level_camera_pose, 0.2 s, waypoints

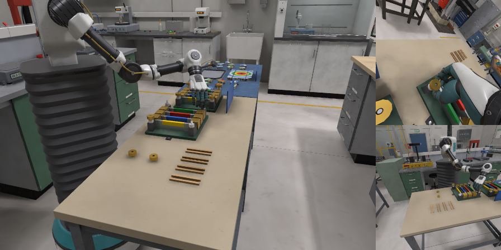R 60 450 1183, -1 100 0, 25 0 -97, 19, tips 13 30 124, 21 67 125, 4 60 124, -12 61 121, -27 63 109. Base. Camera 1381, -1 43 90, 100 1 0
R515612546499600500525500403019t500500500i500500500m500500500r500500500l500500500 B500500500

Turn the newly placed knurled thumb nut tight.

R516612546500600500524500403005t499500500i499500500m499500500
